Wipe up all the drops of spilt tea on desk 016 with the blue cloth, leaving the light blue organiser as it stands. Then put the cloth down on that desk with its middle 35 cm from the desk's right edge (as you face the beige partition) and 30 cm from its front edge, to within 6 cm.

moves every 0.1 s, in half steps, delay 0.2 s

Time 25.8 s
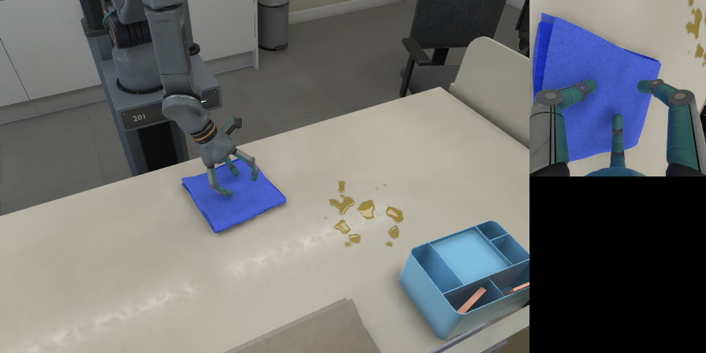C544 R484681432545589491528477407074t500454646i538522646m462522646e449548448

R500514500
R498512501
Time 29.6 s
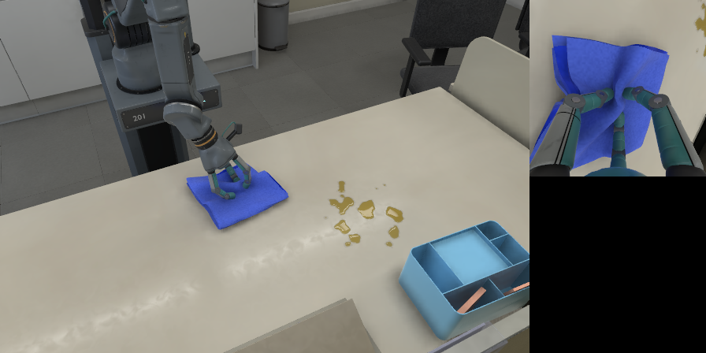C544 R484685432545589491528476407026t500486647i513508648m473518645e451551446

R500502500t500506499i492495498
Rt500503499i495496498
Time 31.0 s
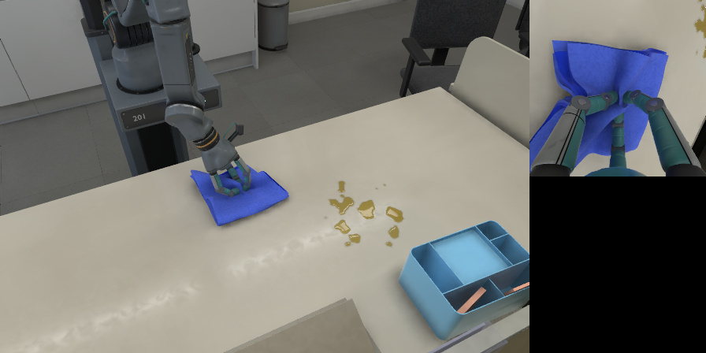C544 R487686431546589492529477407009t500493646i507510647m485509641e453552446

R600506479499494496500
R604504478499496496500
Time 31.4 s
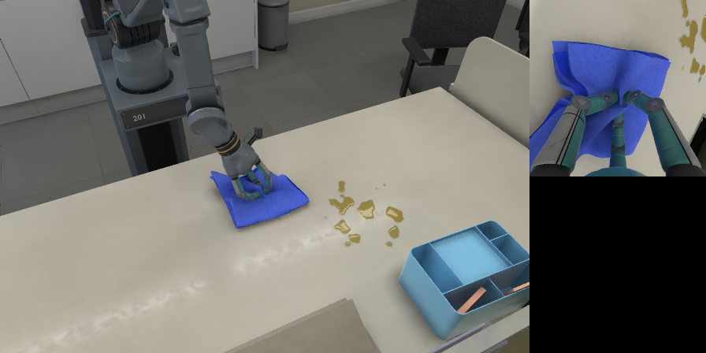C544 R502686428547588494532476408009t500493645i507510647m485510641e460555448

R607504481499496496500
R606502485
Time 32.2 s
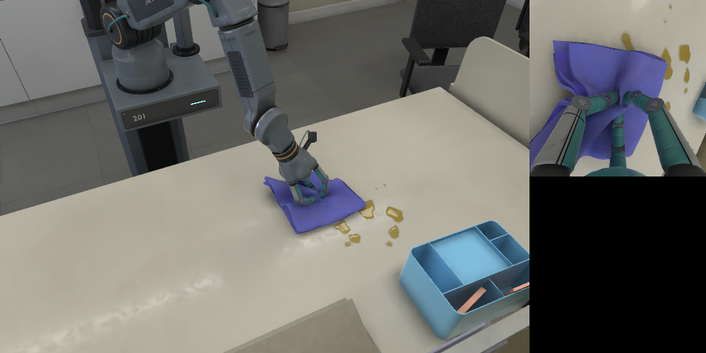C544 R537686425550586496536475410009t500493645i507510647m485509641e476564455

R605504523499494496500
R605504523501494496500
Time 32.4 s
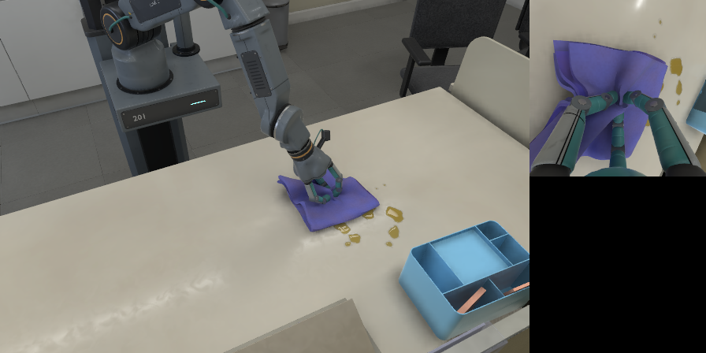C544 R546686427551586497537475411009t500493645i507510647m485509641e480567457

R605504523
R605504523501496496500
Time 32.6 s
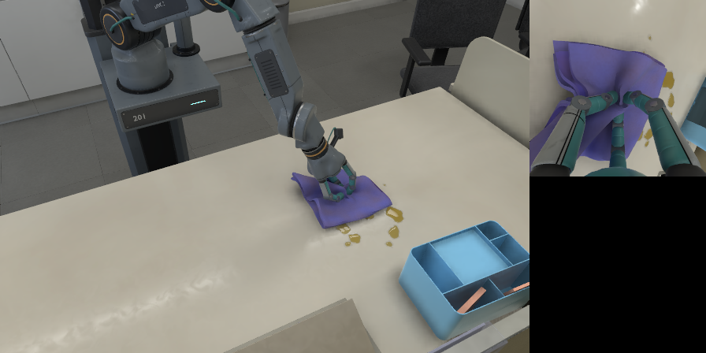C544 R555686429552586498539474412009t500493645i507510647m485509641e484570459

R605504523
R606504519
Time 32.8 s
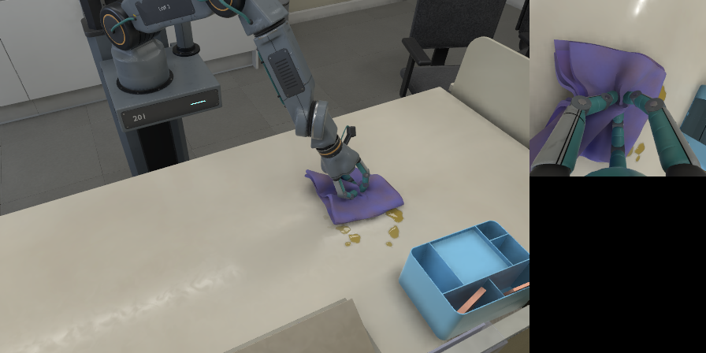C544 R564686431552585498540474412009t500493645i507510647m485509641e487574461

R605504509501500496500
R599504490500506494500
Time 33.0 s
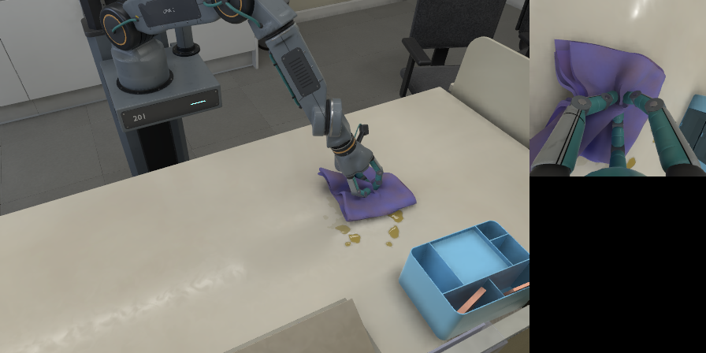C544 R570686432553585499540474412009t500493645i507510647m485509641e489576462

R587504462499518490500
R569506436499528488500
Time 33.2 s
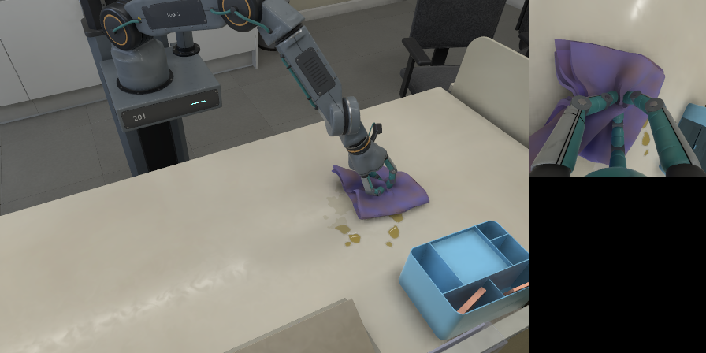C544 R581686432554584498539473412009t500493645i507510647m485509641e494584465

R548506415498532486500
R526504405499532488500
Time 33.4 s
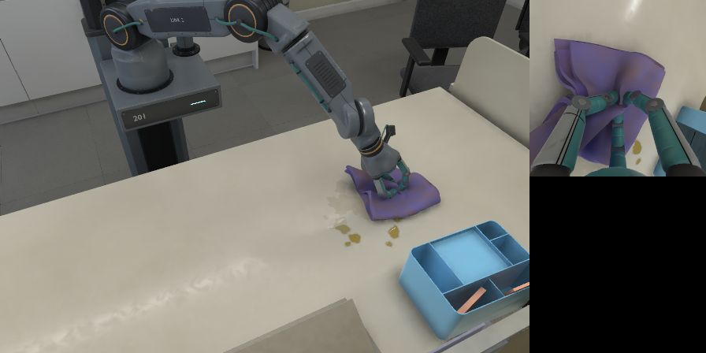C544 R588686428556583494532472409009t500493645i507510647m485509641e496590464

R498504401497530490500
R472504404498522494500
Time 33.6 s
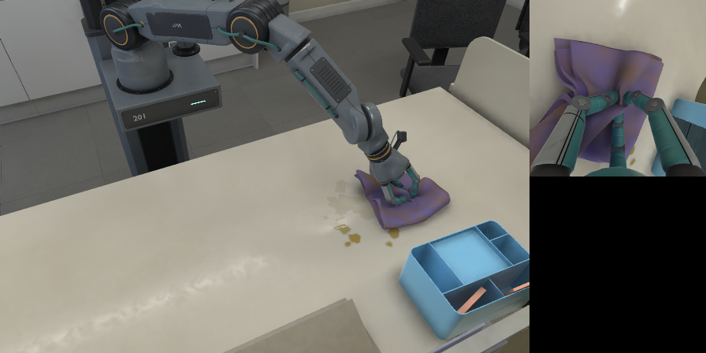C544 R591686420558581489523471407009t500493645i507510647m485510641e496596462

R443504421500512500500
R419504436502502506500
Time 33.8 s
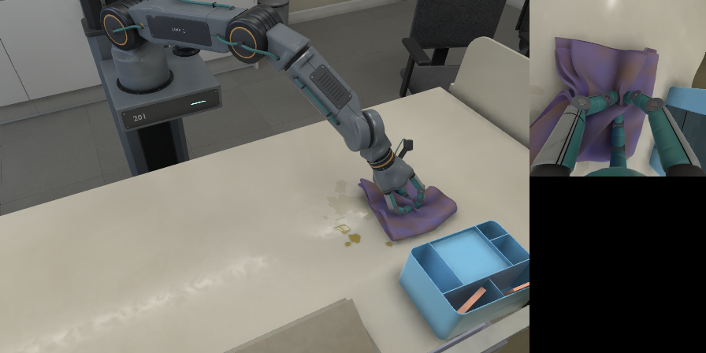C544 R590686412559579484515470406009t500493645i507510647m485510641e495598460

R404504455503496510500
R396504466503492512500
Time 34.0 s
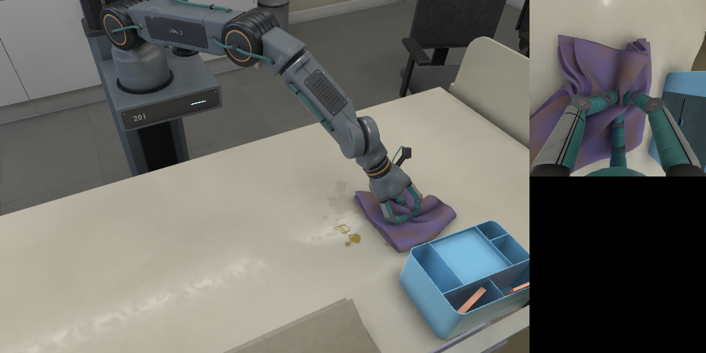C544 R584686406558580484514470406009t500493645i507510647m486510641e492596456

R392504473503492512500
R391506476
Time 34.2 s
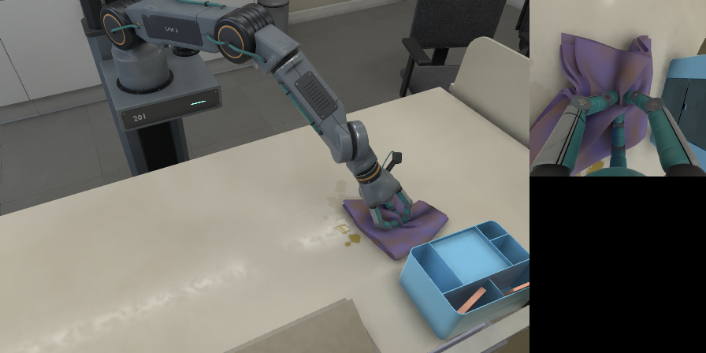C544 R576686403556582485517471406009t500493645i507510647m485510641e489592453

R389506476502500508500
R389506476502504506500
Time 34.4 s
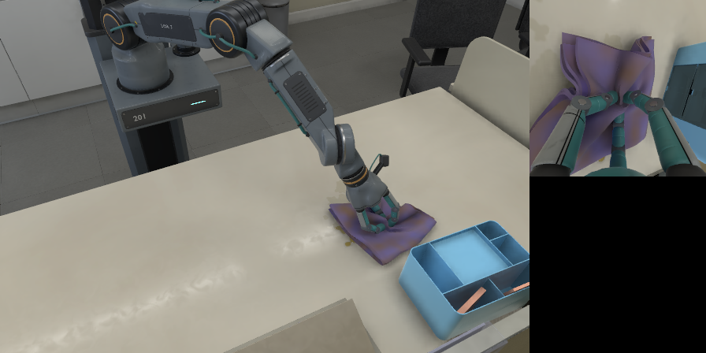C544 R567686401554583487520472406009t500493645i507510647m485510641e485587451

R389506476502506506500
R389506478501506504500
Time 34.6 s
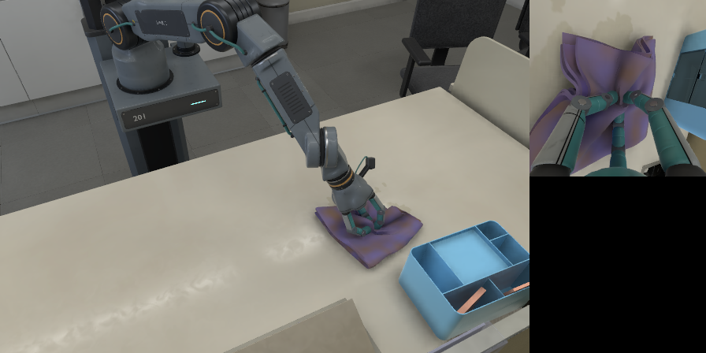C544 R559686399553584487519473406009t500493645i507510647m485510641e481582448

R389506478501508504500
R389506478501508504500
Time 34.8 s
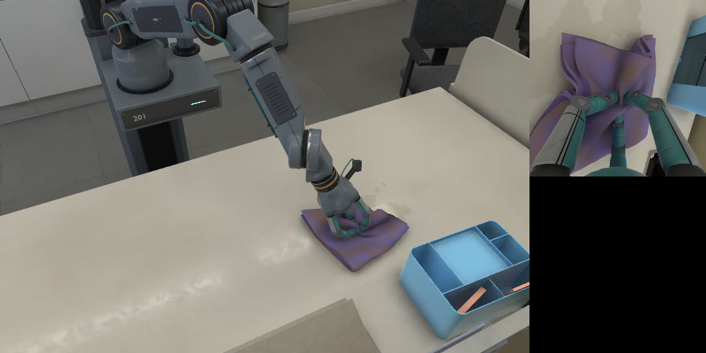C544 R550686397552584486518473405009t500493645i507510647m485510641e477579446

R389506478501510504500
R389506478501510504500
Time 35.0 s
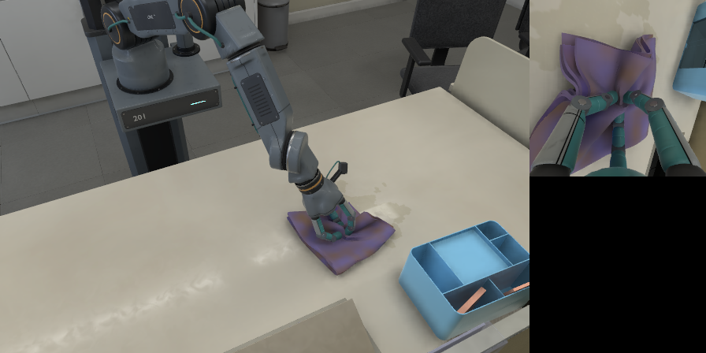C544 R541686395552584485516473405009t500493645i507510647m485510641e473575444

R389506478501510504500
R389506478501512504500
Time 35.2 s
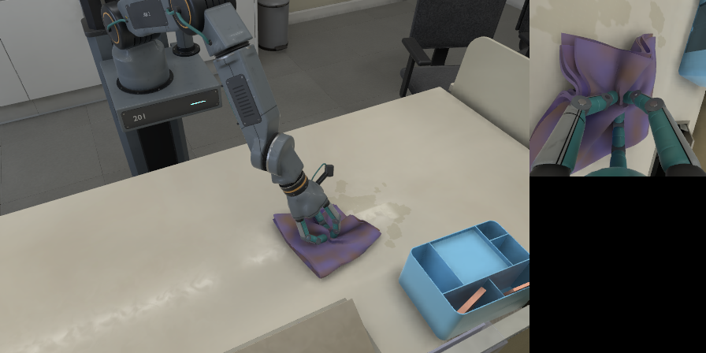C544 R532686393551585484514474404009t500493645i507510647m486510641e469572443

R389506478501512504500
R391506478501512504500
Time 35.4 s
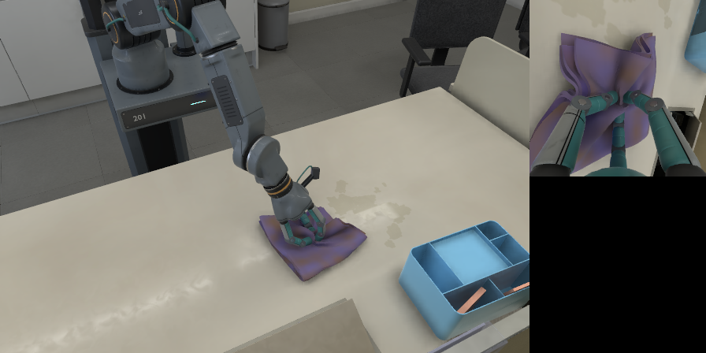C544 R526686392550585483512474404009t500493645i508510647m486510641e467571442

R396506479501512504500
R405506482501512504500
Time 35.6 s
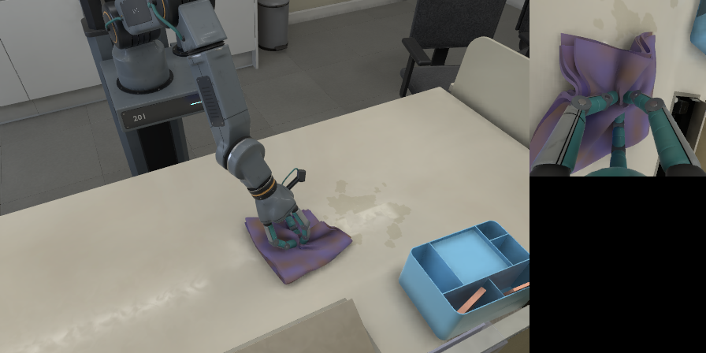C544 R515686390549585481508474404009t500493645i508510647m486510641e460568439

R421506486501510502500
R438506489501508502500
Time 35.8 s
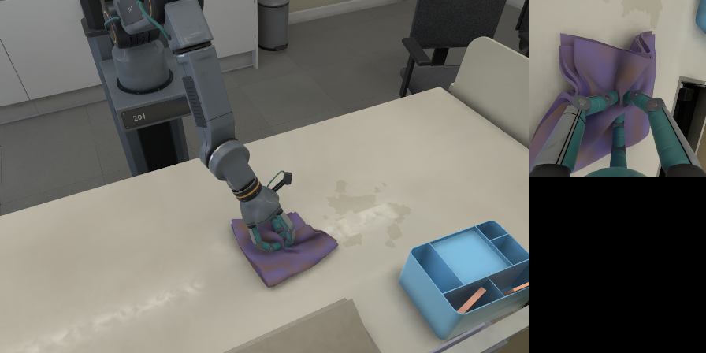C544 R507686388548586480505474403009t500493645i508510647m486510641e456566437

R463506494501506502500
R480506497
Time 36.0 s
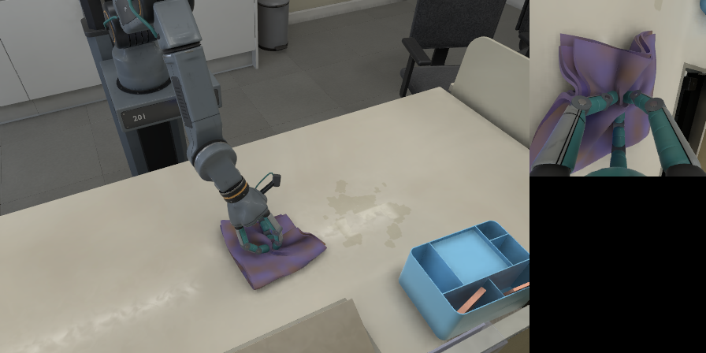C544 R502686387547586479503474403009t500493645i508510647m486511641e453565436

hold
hold
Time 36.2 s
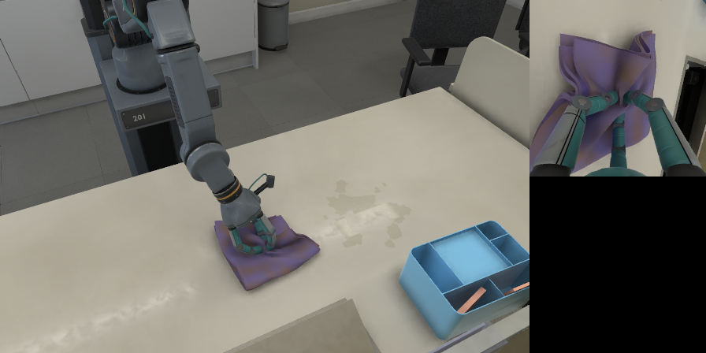C544 R500686386547586478502475403009t500493645i508510647m486511641e452565436

hold
hold
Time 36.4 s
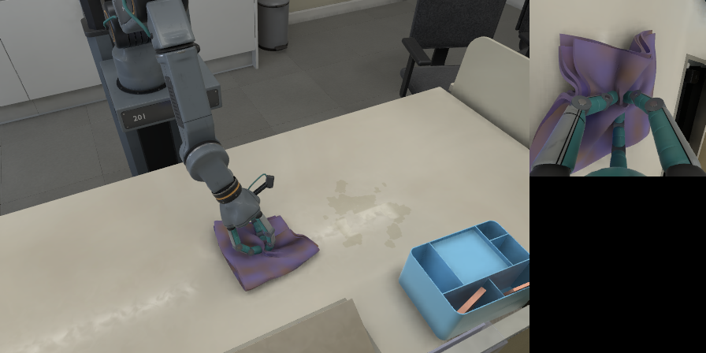C544 R500686386546586478502475403009t500493645i508510647m486511641e452565436

R491482498
R482462497501502502500
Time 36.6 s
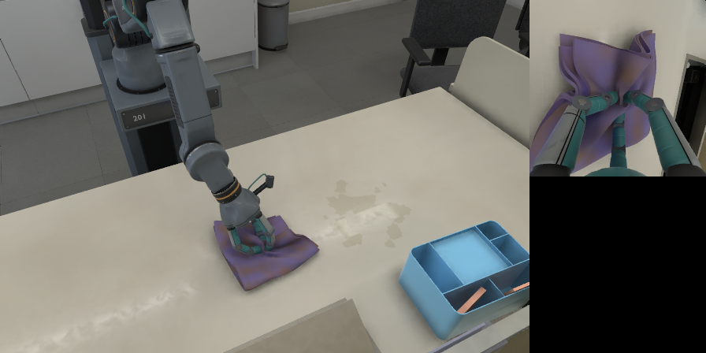C544 R500686386546586478502475403009t500493645i508510647m486511641e452565436

R469428494501504502500
R458404492500508500500
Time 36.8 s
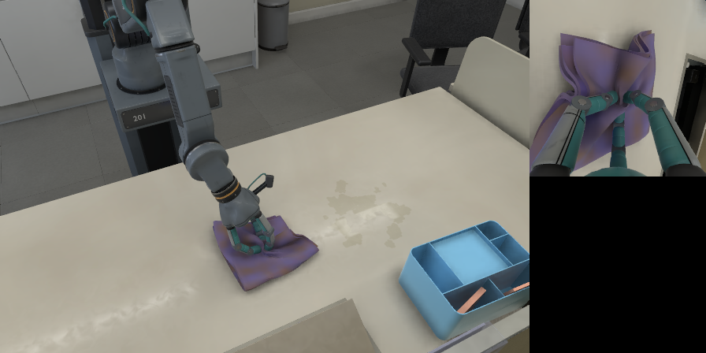C544 R499684386546586478501475403009t500493645i508510647m486510642e451563437

R442392488500510500500
R429396485502512501500
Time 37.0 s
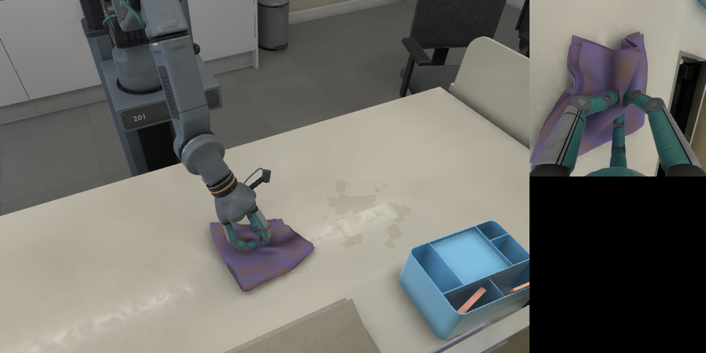C544 R496676385545586477500475403009t500493645i508510647m486510642e448557439

R413408482502514501500
R400424479502516501500
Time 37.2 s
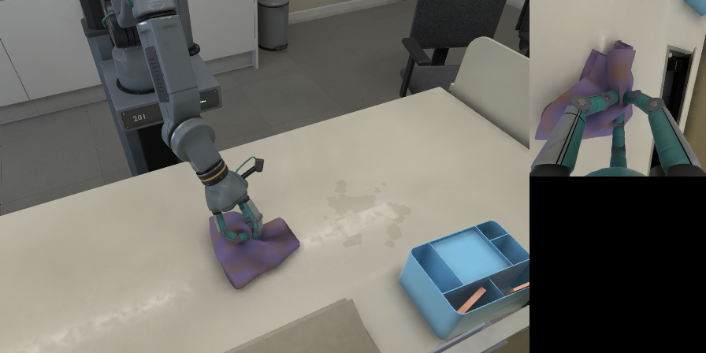C544 R490667384545586476497475403008t500493645i508510647m486510642e443551442

R389444476501518502500
R382460474501522502500
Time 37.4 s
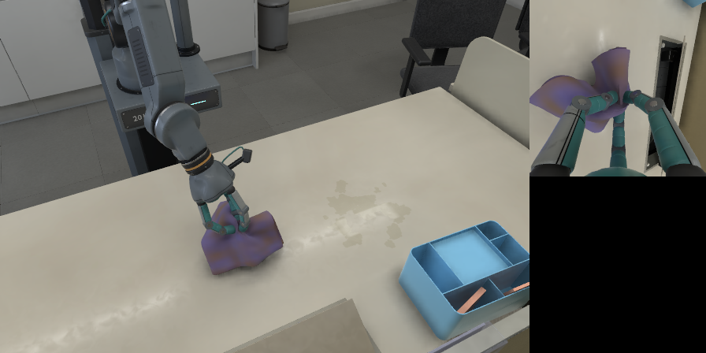C544 R482661382544586475492475403008t500493645i508510647m486510642e438546445

R378478473501524502500
R375490472501524502500
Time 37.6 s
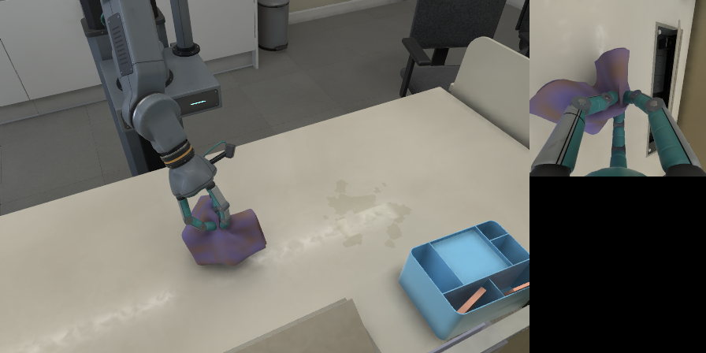C544 R472657380542587472487475404008t500493645i508510648m486510642e432543446

R375504472501524502500
R375514472501526502500
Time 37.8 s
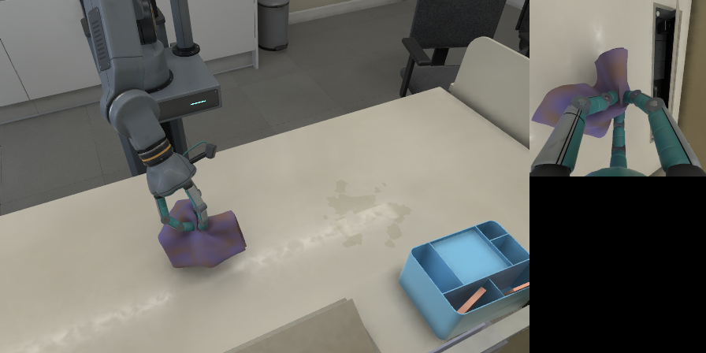C544 R462656377539587469481475405008t500493645i508510648m486511642e427541446

R379528473500526500500
R384542474500524500500m524483481
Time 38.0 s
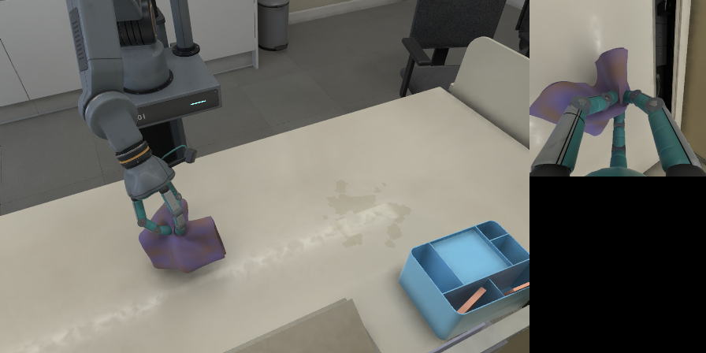C544 R451657375537587467474476407008t500493645i508509648m486511642e422542445

R393562477501522502500
R402574479501522502500
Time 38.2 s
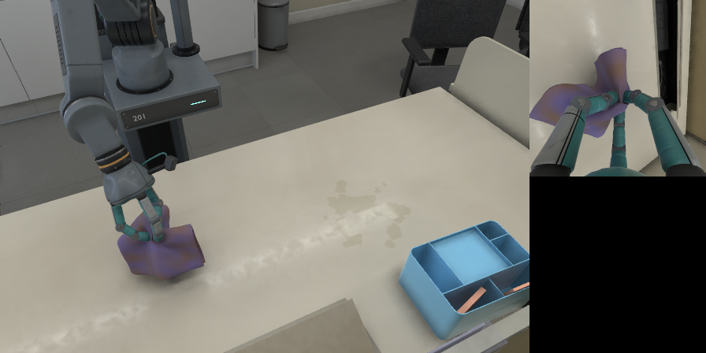C544 R441660372535587465467476409008t500493645i508509648m486511642e417543443

R418582482501520502500
R435580486498516501500i460473459
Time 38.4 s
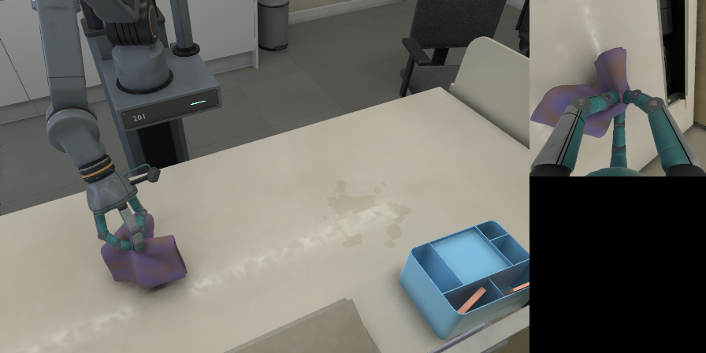C544 R433666370532587463462476411008t500493645i508509648m487511642e413547439

R455568490498510501500
R469552494498508501500
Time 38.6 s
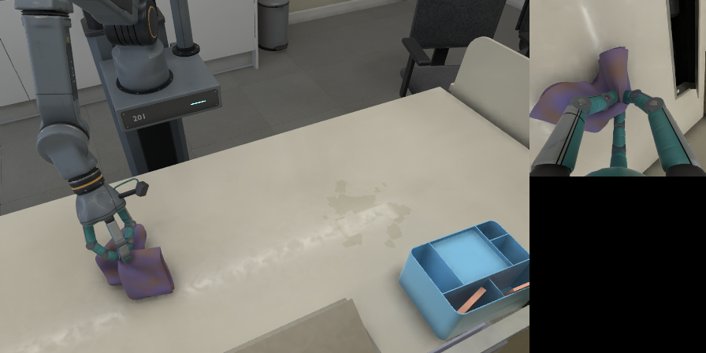C544 R427673369531587461458476413008t500493645i508509648m487511641e409552435

R483530499
hold
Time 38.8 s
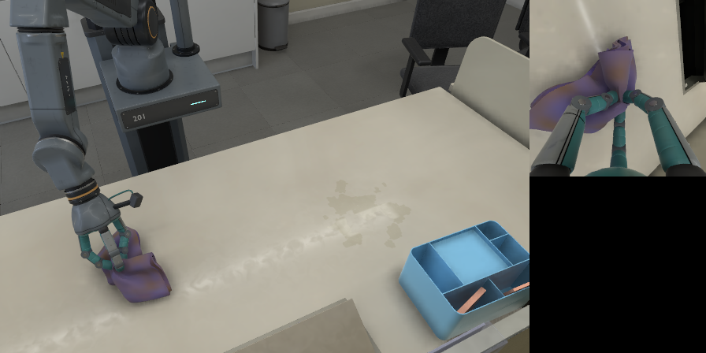C544 R424678368530587460456476414008t500493645i508509648m487511641e408556432

R498504501
hold
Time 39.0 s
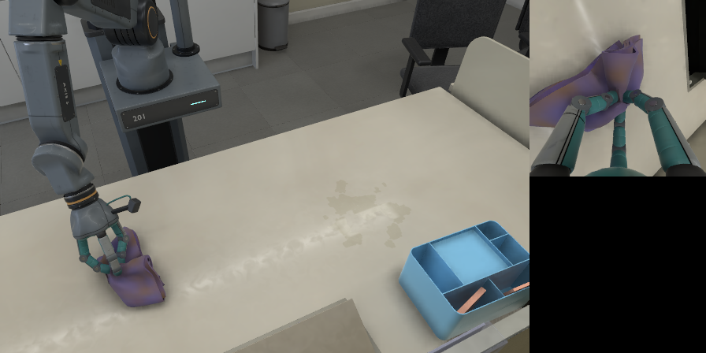C544 R423680368529587460455475414008t500493645i508509648m487511641e407557432

hold
hold
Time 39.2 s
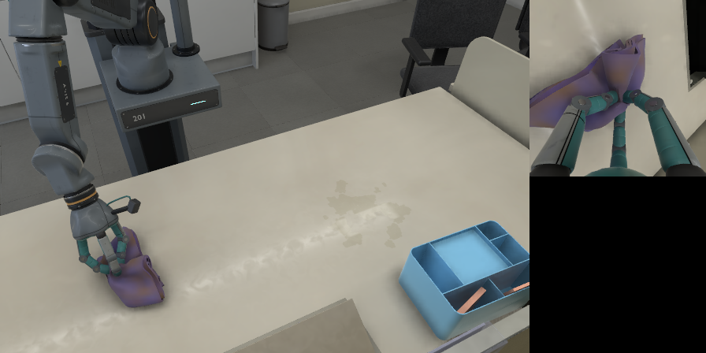C544 R423680368529587459455475414008t500493645i508509648m487511641e407557432

R501498502t500525482i465475466m520485485
R501496502t500498497i490490489m501496499
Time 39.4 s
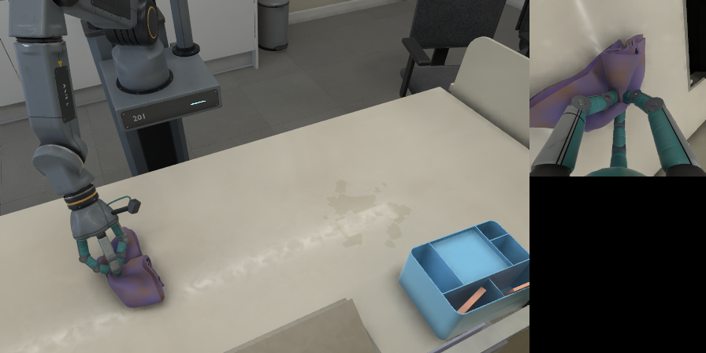C544 R423680368529587459455475414008t500493645i508509648m487511641e407557432

R500494500t500469502i525510500m476510505
R500494500t500456502i538518499m467516505
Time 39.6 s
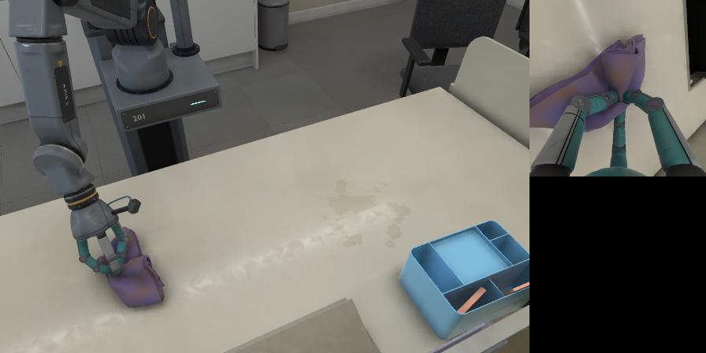C544 R423680368529587459455475414009t500491645i509509648m486511642e407557432

R500492500t500457500i542522499m467518503
R500492500t500467496i523513498m483510500
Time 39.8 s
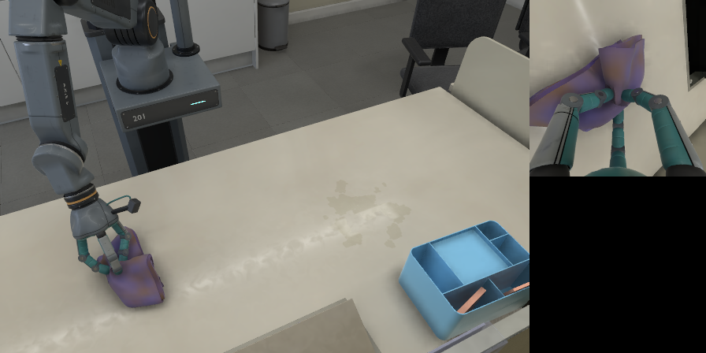C544 R423679368529587460455475414033t500476647i518511647m476514645e407557432

R501492502t500481496i507504499m495503499
R501492502t500499500
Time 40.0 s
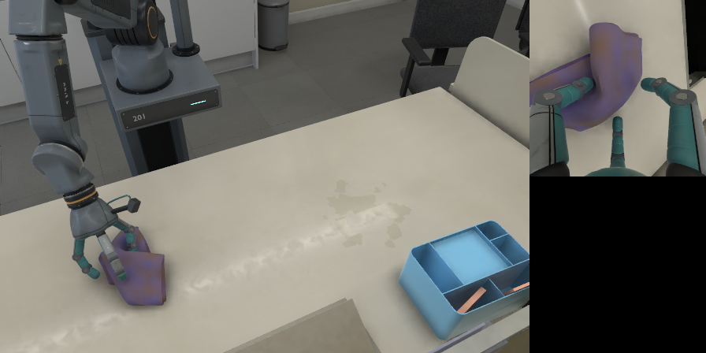C544 R423679368529587460455475414095t500443646i547527646m453527647e407556432

R501490502t500509502
R500488500
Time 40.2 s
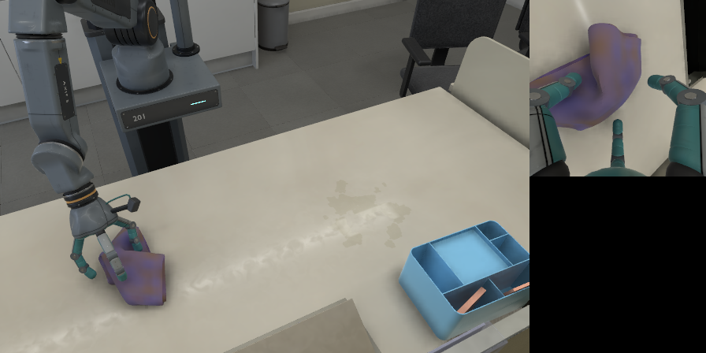C544 R423678368529587460455475414099t500436644i548527646m453527646e407556432

R500482500t500505501
R498472501
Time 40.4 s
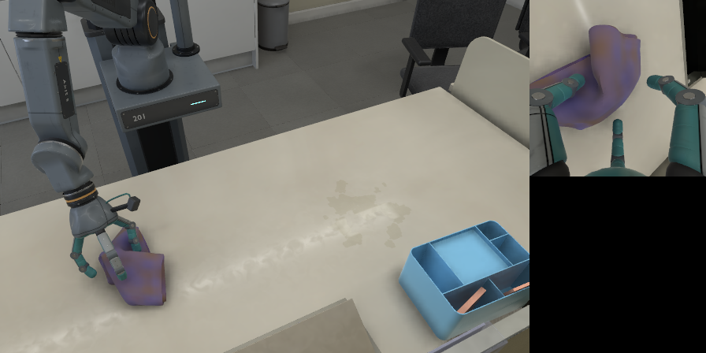C544 R423678368529587460455475414094t500444646i547527646m453527646e407555433

R499456502
R495440506t500501500
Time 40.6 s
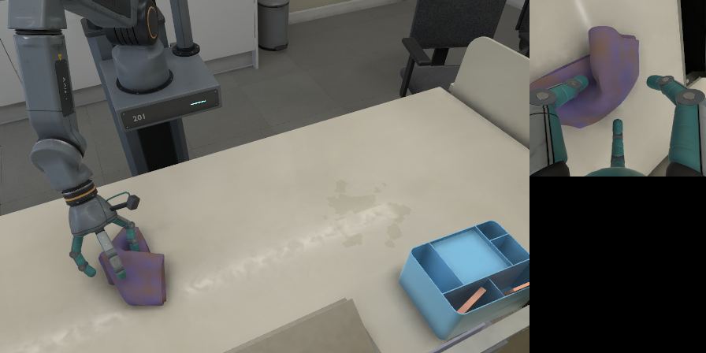C544 R423676368529587459455475414093t500445646i547527646m453527646e407554434

R490416515
R481396527
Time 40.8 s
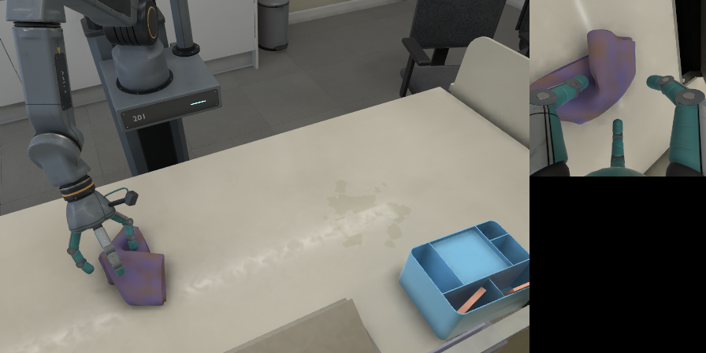C544 R422671368529587459455475414092t500445646i547527646m453527646e407551436

R469384544
R461388557
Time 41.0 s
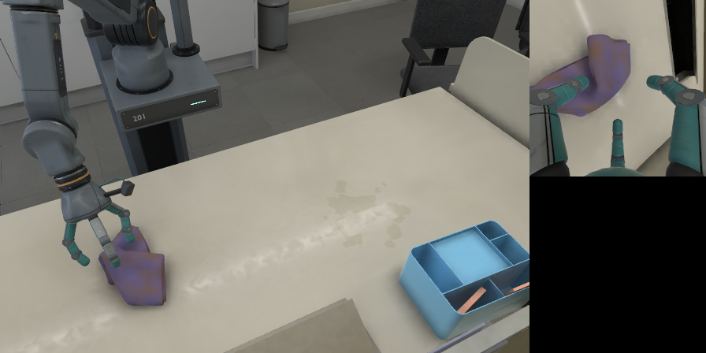C544 R422666369529587459454475415092t500446646i547527646m453527646e407548438

R459410558
R463436552
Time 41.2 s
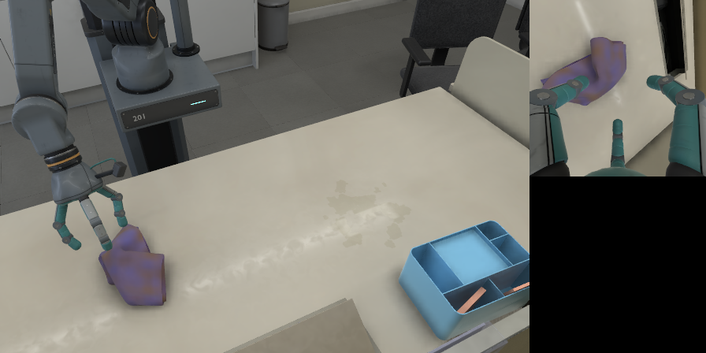C544 R418653374529587459454475415092t500446646i547527646m453527646e406538449

R477464534
R489482518
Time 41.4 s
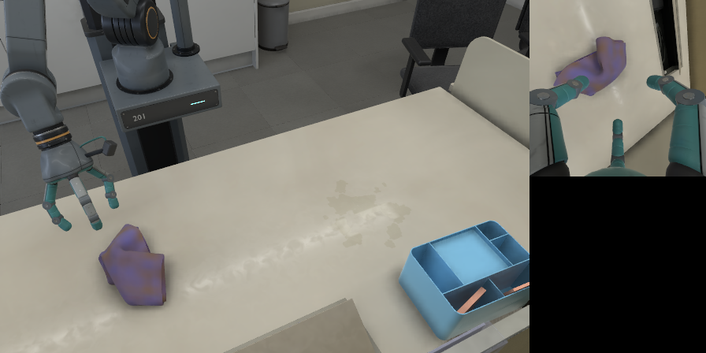C544 R415647379529586459454475415092t500446646i547527646m453527646e404533455

hold
hold
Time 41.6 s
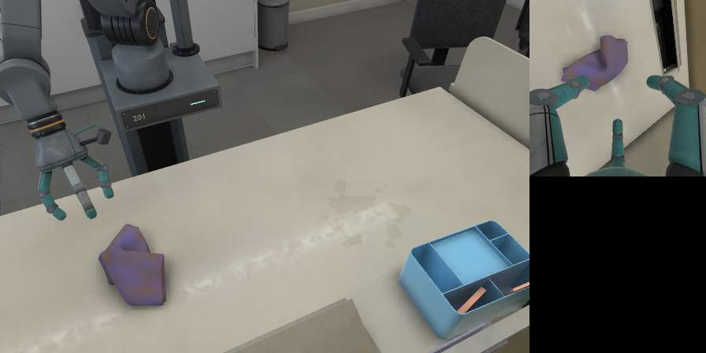C544 R414645381529587459454475415092t500446646i547527646m453527646e404532457

hold
hold
